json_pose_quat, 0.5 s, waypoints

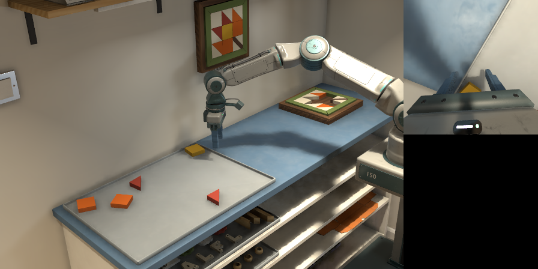R 383 -568 69, -1 1 -100, 83 56 0, 69. Base. Camera 1538 634 918, -60 -67 -44, -73 68 -5
{"arm": {"position": [0.383, -0.568, 0.069], "rotation": [0.007, -0.468, -0.884, -0.003], "gripper": 0.069}, "base": [0.000, 0.000, 0.000]}

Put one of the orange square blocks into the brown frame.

{"arm": {"position": [0.419, -0.570, 0.067], "rotation": [0.005, -0.473, -0.881, -0.002]}}
